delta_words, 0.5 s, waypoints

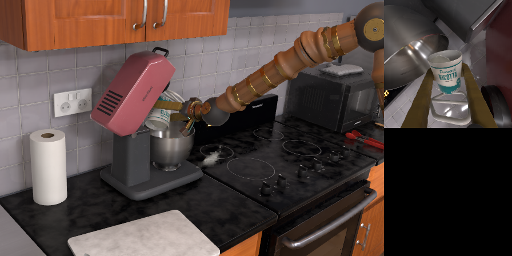R -94 554 1573, -65 29 71, -71 -57 -42, 86. Camera 806, 3 36 93, 100 -8 0

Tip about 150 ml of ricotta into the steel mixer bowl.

R up 1 tipaway 0 close 10
